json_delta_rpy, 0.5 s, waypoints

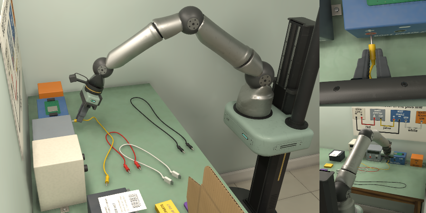R 754 -111 52, 45 0 -90, 0 -100 0, 10. Base. Camera 874 1077 743, -31 -82 -48, -94 33 4

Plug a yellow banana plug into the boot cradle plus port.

{"arm": {"position": {"x": 13.0, "y": 0.3, "z": 0.7}, "rotation": {"roll": 0.0, "pitch": -0.1, "yaw": 0.0}, "grip": 0.00}, "base": {"forward": 0.0, "left": 0.7, "turn_left": 0.0}}
